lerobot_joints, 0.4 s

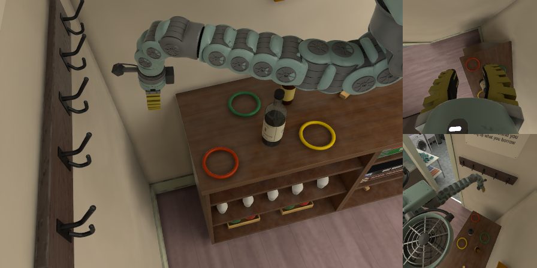R joints -2 32 9 0 -9 -29 159, 771 -136 577, 15 -16 -98, 7 -98 17, 45. Torso joints 1212. Camera 617 496 1262, 3 -58 -81, -100 4 -7
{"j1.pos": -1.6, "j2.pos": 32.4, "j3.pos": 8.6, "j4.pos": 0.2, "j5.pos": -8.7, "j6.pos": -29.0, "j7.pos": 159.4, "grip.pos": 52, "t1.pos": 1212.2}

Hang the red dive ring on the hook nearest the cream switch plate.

{"j1.pos": 16.0, "j2.pos": 29.7, "j3.pos": 3.2, "j4.pos": -1.9, "j5.pos": 5.3, "j6.pos": -18.9, "j7.pos": 155.4, "grip.pos": 50, "t1.pos": 1216.4}
